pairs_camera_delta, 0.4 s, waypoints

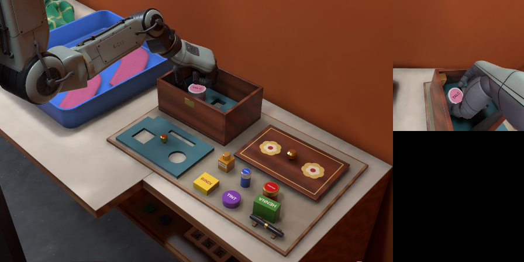R 2 -128 1435, 1 65 76, 99 -9 7, 35, tips 19 19 148, 19 93 150, 8 53 83, -13 50 73. Camera 891, 0 -77 -64

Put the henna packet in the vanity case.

position x=+7 y=-43 z=-62 rotation rx=-1.5 ry=+0.8 rz=+0.5 grip=+5 thumb thumb_x=+0 thumb_y=-5 thumb_z=+0 index index_x=+0 index_y=+5 index_z=+0 middle middle_x=+0 middle_y=-1 middle_z=+7 ring ring_x=+0 ring_y=-1 ring_z=+7
